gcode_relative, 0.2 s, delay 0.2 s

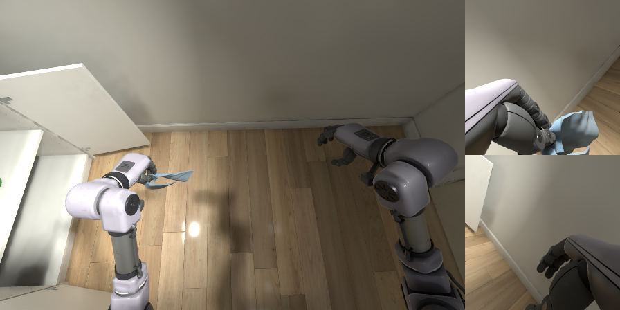R 433 -281 873, 5 11 -99, 92 37 8, 48, tips 15 15 124, 23 78 125, 5 78 125, -14 78 122, -35 79 109. L 415 247 782, 9 -2 -100, -96 28 -9, 0, tips 19 -37 125, 21 -53 126, 5 -48 126, -11 -47 122, -28 -48 110. Base. Camera 218 -2 1420, 37 -1 -93, -4 -100 0

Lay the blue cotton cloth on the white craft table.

M100 (base) -50.6 -2.1 3.3
